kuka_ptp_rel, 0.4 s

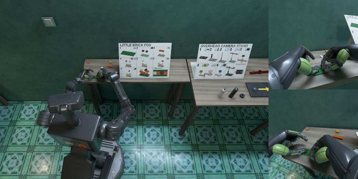R joints 48 10 -35 89 50 -67 45, 558 66 797, -13 69 -71, 97 22 3, 2, tips 17 35 124, 16 61 125, 7 44 63, -10 43 56, -22 42 51. L joints 19 11 -11 119 15 -56 43, 562 110 815, 54 -56 -63, -84 -28 -47, 15, tips 15 -26 124, 15 -69 126, 6 -43 74, -10 -40 66, -21 -39 59. Torso joints 221. Base. Camera -354 -431 2108, 54 10 -84, 19 -98 0

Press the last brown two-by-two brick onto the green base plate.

R: PTP_REL {A1 0.03, A2 -0.05, A3 0.01, A4 -0.11, A5 0.00, A6 0.03, A7 -0.05}
R: GRIP(0.0)
L: PTP_REL {A1 -0.09, A2 -0.13, A3 0.05, A4 -0.10, A5 -0.06, A6 0.33, A7 0.04}
L: GRIP(23.6)
